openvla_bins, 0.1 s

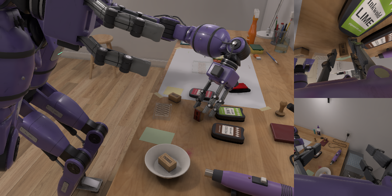R 14 -100 390, 95 29 14, -3 53 -85, 128. L 212 34 885, -50 86 5, 63 40 -66, 44. Camera 533, 0 -85 -52

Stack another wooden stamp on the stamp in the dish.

128 128 128 128 128 128 255 128 128 128 128 128 128 8
